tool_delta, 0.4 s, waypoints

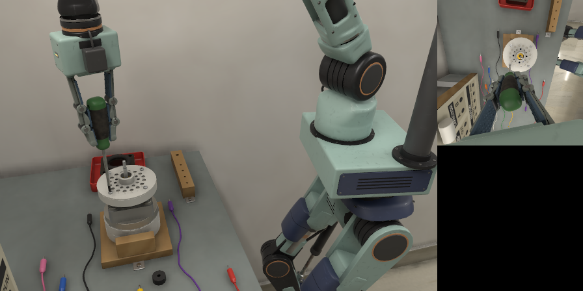R -219 344 639, 0 100 -1, 83 0 56, 26. Base. Camera 642, 0 51 86, 100 0 0

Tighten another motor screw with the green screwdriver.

R501500500500500395474 B500500500
